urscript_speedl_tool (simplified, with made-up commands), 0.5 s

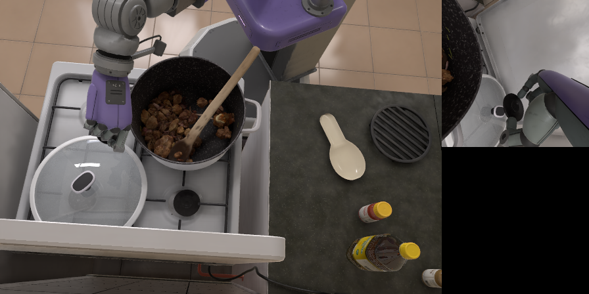R -173 655 244, -45 88 -16, 26 -5 -96, 17, tips 17 22 105, 17 76 105, 7 32 71, -8 29 65, -17 30 58. Camera 825, 7 95 32, 100 -7 0

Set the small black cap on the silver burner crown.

speedl(in_tool([-0.037, -0.177, 0.147, -0.16, 0.18, -0.28]), a=5)
rq_move(250)
set_thumb([0.000, 0.000, 0.000])
set_index([0.000, 0.000, 0.000])
set_middle([0.000, 0.000, 0.000])
set_ring([0.000, 0.000, 0.000])
set_little([0.000, 0.000, 0.000])
